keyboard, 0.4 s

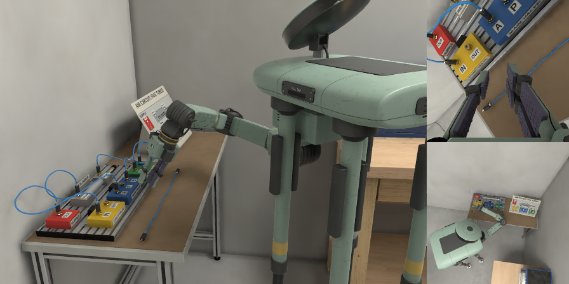R -228 530 1156, -49 87 -2, 71 41 58, 28. Base. Camera 1462, -1 33 94, 100 2 0

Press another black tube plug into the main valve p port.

> d4 f6 s41 k8 e10 l9
